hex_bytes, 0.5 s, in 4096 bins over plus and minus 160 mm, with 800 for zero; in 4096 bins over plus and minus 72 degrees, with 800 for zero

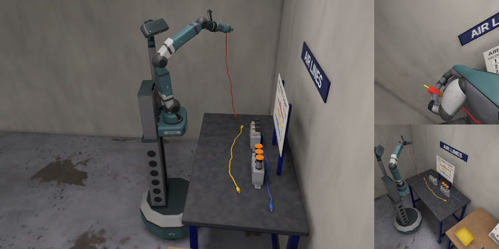R 249 508 2006, 35 35 87, 88 18 -43, 2, tips 17 33 107, 19 56 109, 7 45 63. Base. Camera 1190, -3 53 85, 100 5 0

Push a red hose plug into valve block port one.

800800800800800800FFF7F07FF80D8017FF7F3800800800800800800
